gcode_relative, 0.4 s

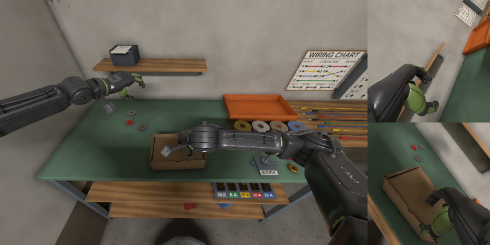R 433 -27 110, -1 -4 -100, 95 32 -2, 52, tips 15 13 124, 23 80 126, 6 80 125, -10 40 66, -21 40 59. L 641 175 274, 58 -19 -79, -54 64 -55, 52, tips 15 -13 124, 24 -80 125, 6 -80 126, -10 -40 66, -21 -39 60. Base. Camera 106 -3 594, 72 -3 -69, -5 -100 0

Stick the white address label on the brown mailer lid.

T1 G91 G1 X19.8 Y-16.2 Z20.9 A-0.9 B7.2 C14.5 S52.0
T2 G91 G1 X30.3 Y30.3 Z30.5 A-6.9 B-4.1 C9.6 S51.7
